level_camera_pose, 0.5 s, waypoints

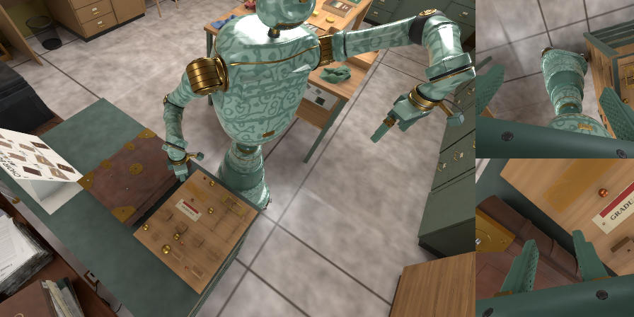R -167 886 483, -2 100 1, 33 1 -94, 40. L 501 500 442, 0 100 -1, -91 0 -42, 110. Base. Camera 1008, 7 84 54, 100 -8 0
R458722371498600501533501406040 L625625361500600499409500458110 B500500500

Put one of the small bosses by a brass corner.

R485732370500600500559500420040 L626625361500600499409500458110
